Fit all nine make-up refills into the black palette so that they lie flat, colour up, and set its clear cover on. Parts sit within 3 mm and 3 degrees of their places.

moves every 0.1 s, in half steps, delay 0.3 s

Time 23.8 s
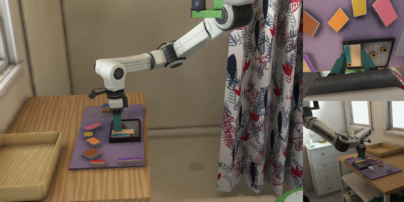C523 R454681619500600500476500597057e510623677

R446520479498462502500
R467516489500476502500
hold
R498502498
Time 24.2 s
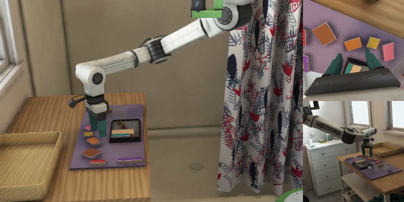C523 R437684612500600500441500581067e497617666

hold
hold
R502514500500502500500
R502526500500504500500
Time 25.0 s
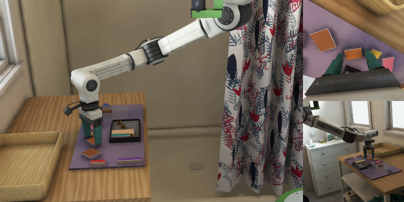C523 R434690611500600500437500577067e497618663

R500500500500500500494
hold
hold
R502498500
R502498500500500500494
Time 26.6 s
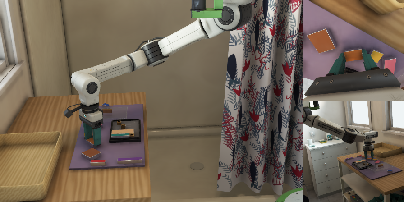C523 R434689611500600500436500577052e497619664

R531470528500464500500
R540482534500454498500
R546492541500448498500
R551496546500448500500
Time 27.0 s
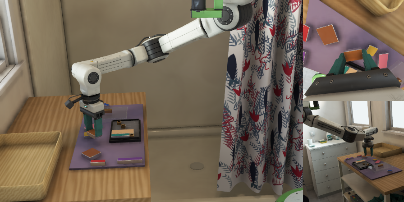C523 R437680613499600500428499569052e499615670

R553500546500446500500
R551500544500446498500
R546506541500450498500e542496542
R541514536500456500500e538502533
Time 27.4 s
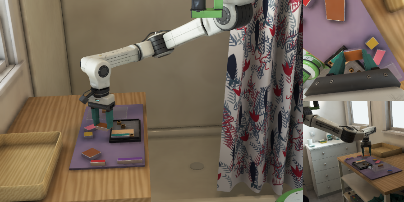C523 R447678622499600500408499538052e507614682

R530518526500466500500
R520516516500478500500
R510510508502490500500
R504502501502496500500
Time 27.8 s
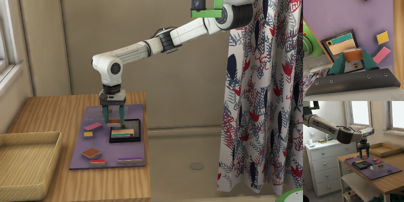C523 R457681631499600499400499502052e515613689

R500500500
hold
hold
hold
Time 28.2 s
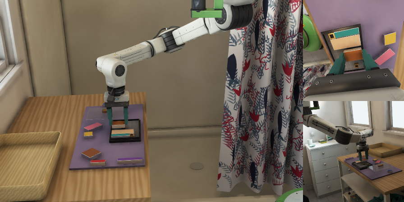C523 R458682632500600500400500497052e516613690

R500506500
R502512500
R502512498
R500506498
R500508498
R500514500
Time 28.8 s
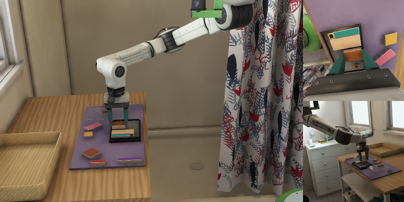C523 R458684632500600500400500497052e516614690

R500514500
R498510498
R498504498
hold
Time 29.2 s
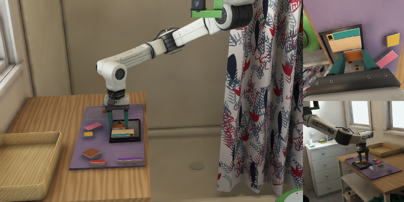C523 R458687631500600500400500497052e516615689

hold
R500500500498500500510
R500500500500500500507
hold
hold
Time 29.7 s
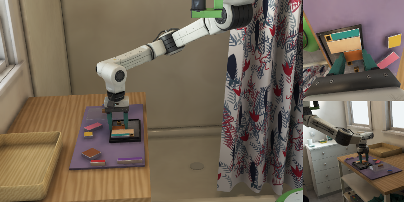C523 R458687631500600500400500497052e516615689

hold
hold
R500490500
R500476500
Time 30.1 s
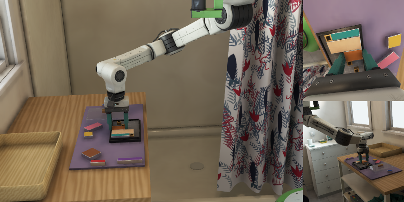C523 R457688631500600500400500497059e515615689

R487468499
R468474495500496500500
R440484488500492500494
R415490484500492500500e445488453
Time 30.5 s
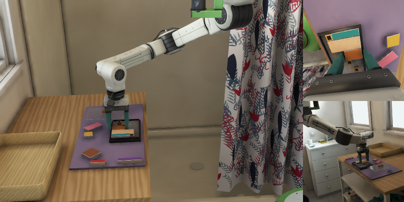C523 R457684631500600500400500497059e514613689

R404498482500490500500
R406510482498490500494
R419518485500492500496
R441522490500494502500
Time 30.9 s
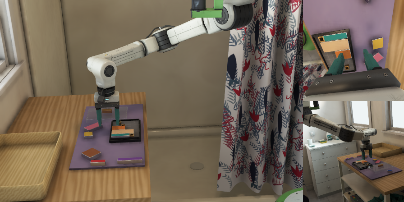C523 R443681629500600500400500492053e504610680

R466518495
R487508499
R498502498
hold
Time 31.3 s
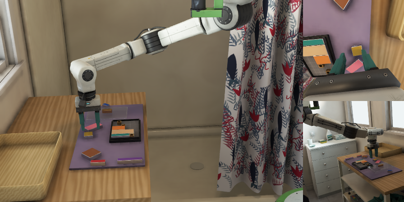C523 R428685626500600500401500486049e495609670

hold
R500512500500498500500
R500524500
R500524500
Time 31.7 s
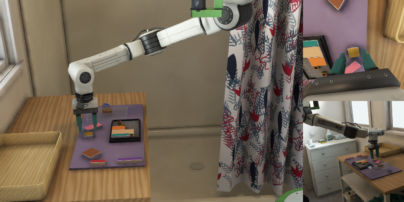C523 R427686626500600500401500486049e495609670

R500514500
R500506500
hold
hold
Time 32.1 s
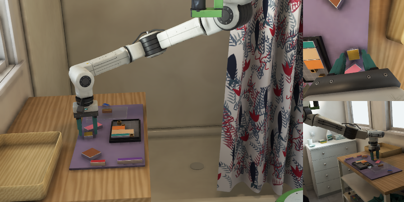C523 R427690626500600500401500485049e495611668

R500500500500500500494
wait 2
R502498500
hold
R500498500500500500494
hold
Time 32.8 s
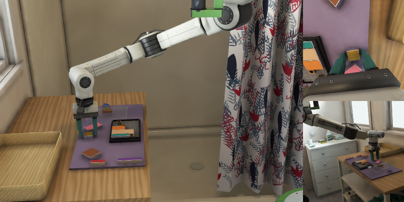C523 R427690626500600500401500485044e495611668

R500500500500500500494
hold
R500500500500500500494
hold
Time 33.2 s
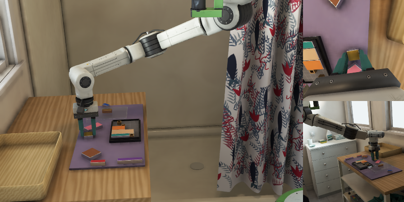C523 R427690626500600500401500485035e495611668

hold
R500474500
R504450501
R521444512500502500500
R544456523500506500500
R567470537500508500500e551504567
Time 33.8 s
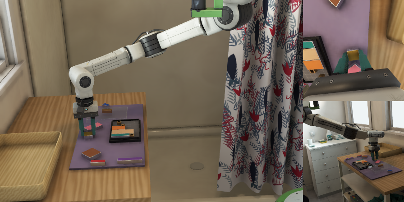C523 R427687626500600500401500485034e495609670

R584482545500510498500
R590500548500512498500
R584510545500510498500
R564518533500508498500
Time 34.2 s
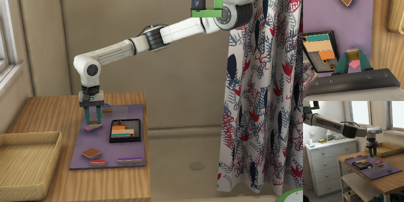C523 R438679631499600500401499489034e505609683

R544518521
R523512511500502500500
hold
hold
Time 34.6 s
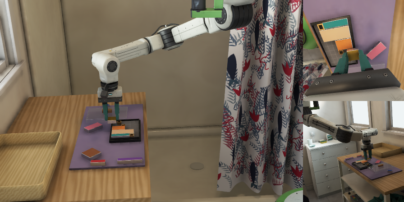C523 R453681639500600500400500496034e517611692

hold
R500506500
R500512500
R500512498
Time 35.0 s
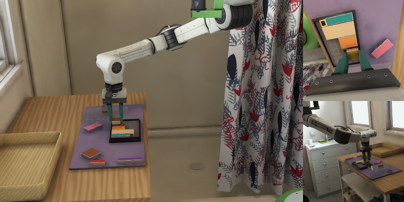C523 R455682640500600500400500497034e518612693

R500506498
R500504498
R500504500
R502504500
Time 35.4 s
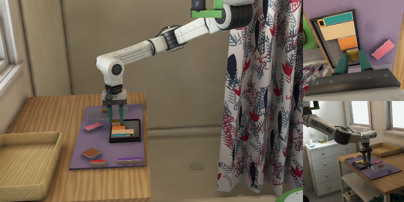C523 R455684640500600500400500497034e518612692

R504504501
R504506501
R502508500
R498508500
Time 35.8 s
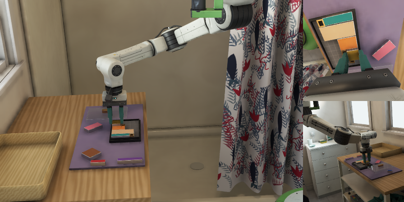C523 R455685640500600500400500497034e518613692

R498506500
hold
hold
hold
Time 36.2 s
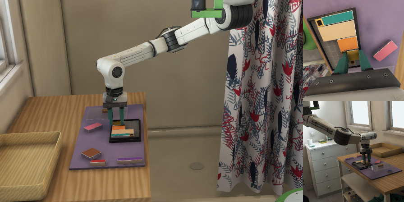C523 R455687640500600500400500497034e518614692

R500498498500500500510
R500498498500500500507
hold
hold
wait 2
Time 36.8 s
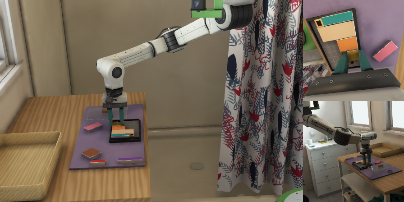C523 R455687640500600500400500497039e518614692

R500492502
R500476502e500496502
R498470490500500500526
R496476470500502500500
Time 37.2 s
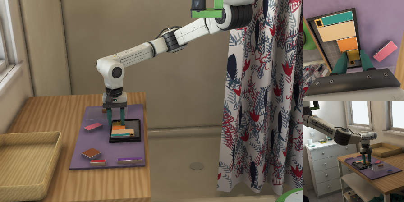C523 R455687640500600500400500497041e518613692

R493486448
R489492429
R485496413
R483498403500502500500
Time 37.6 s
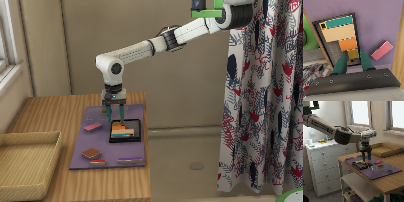C523 R454682636500600500400500497041e515612690

R484500399e447512434
R484500399500502500500e448510429
R484500399e449506425
R482498398e450502423
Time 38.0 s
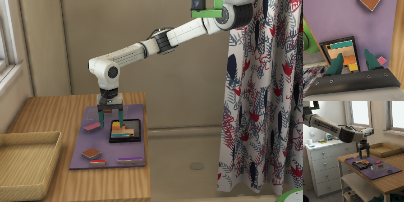C523 R450681615500600500400500498067e504613678

R482500398500502500500e456502420
R482498399
R485504405
R487512413498502502500
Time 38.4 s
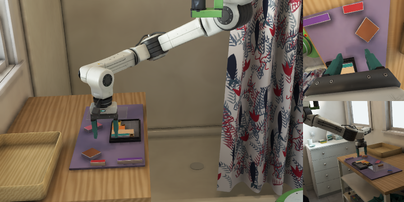C523 R447681594500600500400500499067e493614662

R489518431
R492520453
R494516473500500500500
hold
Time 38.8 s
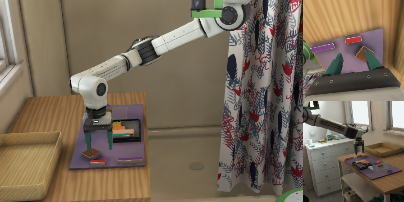C523 R444683577500600500400500501067e487614646

hold
hold
R502500500
hold
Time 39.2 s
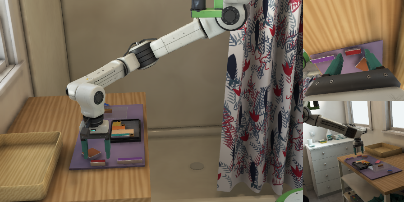C523 R443686572500600500400500501067e486614642

hold
hold
R502514500
R502526498
R502526498
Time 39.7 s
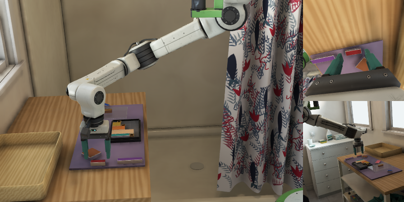C523 R443686572500600500400500501067e486614642

R500516500
hold
hold
R500498500500500500494
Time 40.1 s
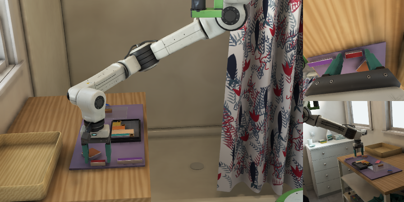C523 R444691572500600500400500501067e487616641

hold
hold
hold
R500500500500500500494
hold
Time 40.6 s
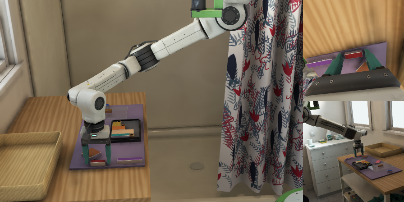C523 R443691572500600500400500501061e487616641

R502500500500500500494
hold
R500498500500500500494
hold
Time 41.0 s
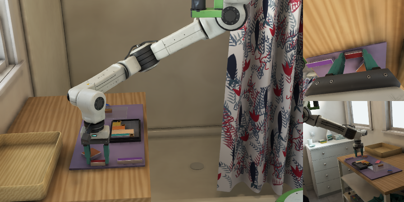C523 R443691572500600500400500501053e487616641

hold
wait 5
R500474500
R500450502500502500500
R507444515500514500500e500488527
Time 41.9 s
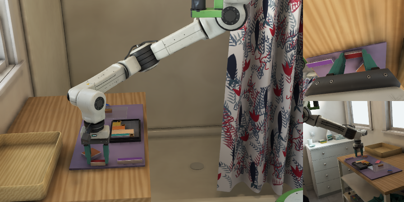C523 R443691572500600500400500501052e487616641

R520454528500528500500
R532470544500542500500
R539482557500552500500
R543494566500560498500
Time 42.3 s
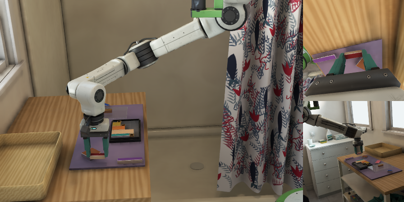C523 R444682574500600500400500508052e487614646

R546498572500562498500
R551500573502564500500
R551500573502564500500e563536562
R551500573500564498500
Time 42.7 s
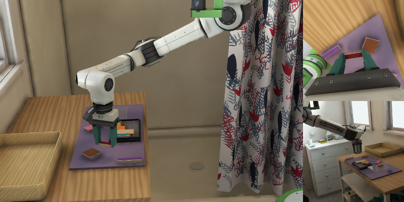C523 R453678586500600499411500545052e495618660

R549500573500564498500
R549500573502564500500
R548500571502562500500e569518553
R543506566500558500500e560504552
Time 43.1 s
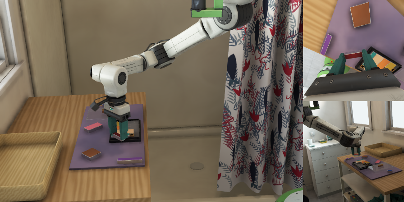C523 R463678602500600499440500580052e509626674

R539514557500550498500
R530518543500538498500
R518516527502528498500
R509510514502514500500
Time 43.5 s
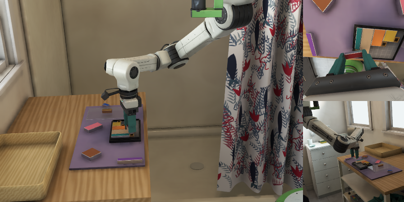C523 R473679616499600500480500598052e523628684

hold
hold
R500498498500500500500
hold
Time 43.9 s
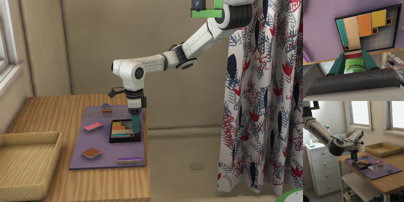C523 R476682621500600500497500600052e528630686

hold
R500508500
R500516500
R500516500
R498510498
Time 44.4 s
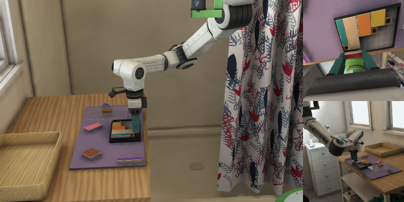C523 R476682621500600500497500600052e528630685

R498508500
R498510500
R500510500
R502508498
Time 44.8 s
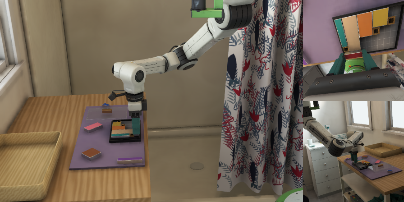C523 R476685621500600500497500600052e529631685

R502504498
hold
hold
R502502498500500500510
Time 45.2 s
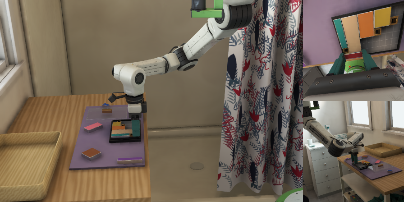C523 R476687621500600500497500600052e529632685

R502502498500500500507
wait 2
R500490500
R500476500
R494468511500502500500
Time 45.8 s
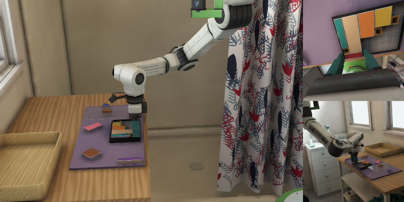C523 R476688621500600500497500600062e529632685

R486474530500508500500
R476482550500516500494e514492515
R466490569500520500500e518492519
R457496587500524500494e519488522
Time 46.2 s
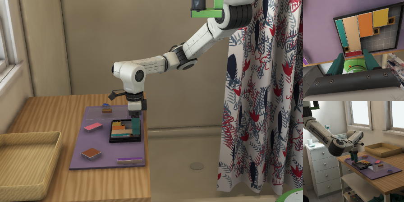C523 R475683622500600500498500600059e528630686

R454498598500526500500e517484523
R453498602500526500494e512482520
R451500603500526500500e506482517
R450500601500526500494e501482514
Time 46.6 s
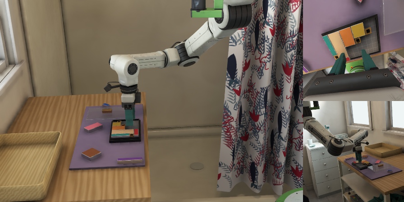C523 R466681640500600500516500599047e532627691

R450500601500526500500e494482511
R451498603500526500496
R451500603502526502500
R451498603502526502500
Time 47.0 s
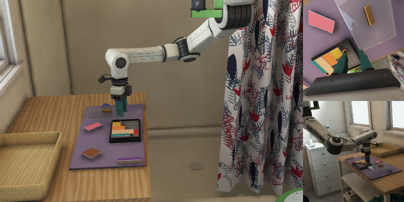C523 R457681659500600499532500595035e532623694

R450500601500526502500
R453504596500526502500
R459512585502524500500
R468518568502518500500
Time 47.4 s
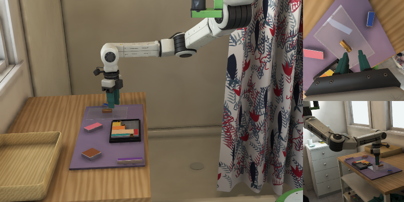C523 R447681681500600500550500587031e527618695

R476520548500514502500
R486516528500508502500
R494508511
hold
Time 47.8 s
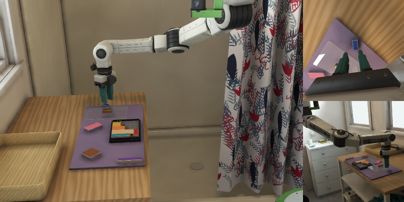C523 R439684697501600499562500578031e520614693

hold
hold
R500514498
R500524498500502500500
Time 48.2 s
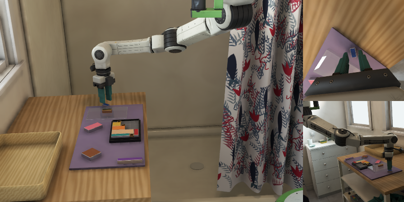C523 R438686700500600500564500577031e519614692

R500524498
R500514500
hold
R502502500
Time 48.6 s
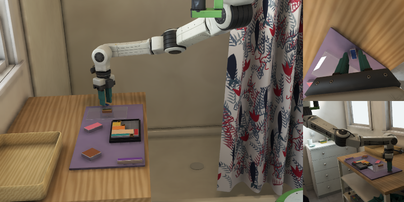C523 R438689700500600499565500576031e519615691

R502500500502500500494
hold
R500498500500500500500
hold
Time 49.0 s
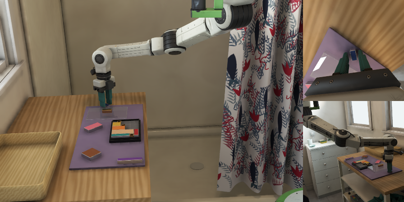C523 R438690700500600500565500576031e519616691

R500498500500500500494
R500500500
R500500500500500500494
hold
